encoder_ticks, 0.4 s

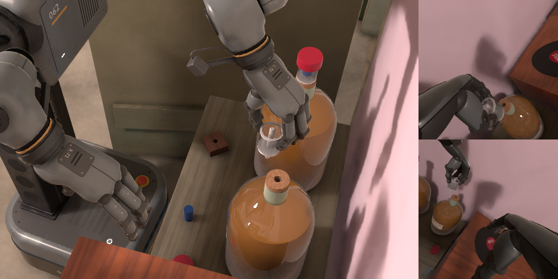R joints -4 83 48 122 90 -98 27, 431 -427 456, 0 0 -100, 100 0 0, 96, tips 17 -13 122, 29 106 124, 6 107 125, -18 107 121. L joints 111 14 -67 43 -101 78 -142, 612 -193 420, -2 1 -100, -96 28 3, 31, tips 17 -24 123, 26 -71 125, 6 -71 125, -14 -63 121. Torso joints 577. Camera 724 -774 1182, -21 56 -80, 93 36 0
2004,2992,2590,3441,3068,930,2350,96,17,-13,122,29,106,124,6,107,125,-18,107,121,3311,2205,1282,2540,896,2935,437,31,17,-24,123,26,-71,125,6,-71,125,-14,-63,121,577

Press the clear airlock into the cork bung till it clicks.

2004,2992,2590,3441,3069,930,2351,96,17,-13,122,29,106,124,6,107,125,-18,107,121,3314,2117,1311,2363,922,2876,263,16,20,-51,114,25,-54,120,6,-59,121,-14,-63,121,577
